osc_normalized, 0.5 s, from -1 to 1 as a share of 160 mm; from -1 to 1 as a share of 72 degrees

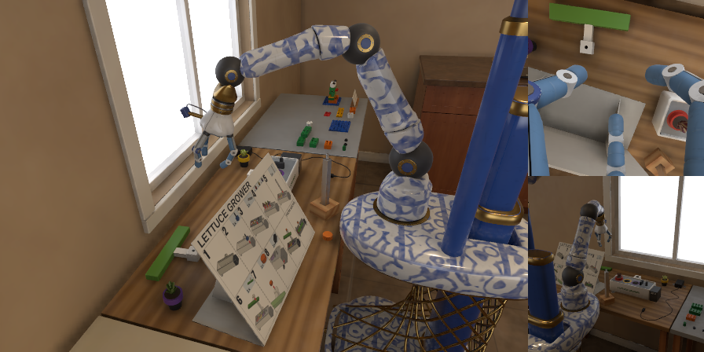R 595 145 282, 30 11 -95, -29 -94 -20, 65, tips 0 -40 147, 35 20 146, -35 20 147. Base. Camera 173 949 757, 27 -81 -52, -96 -29 -4

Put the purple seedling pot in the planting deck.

[0.132, 0.696, -0.090, -0.029, -0.042, 0.191, 0.08, 0.000, 0.000, 0.000, 0.000, 0.000, 0.000, 0.000, 0.000, 0.000, 0.000, 0.000, 0.000]
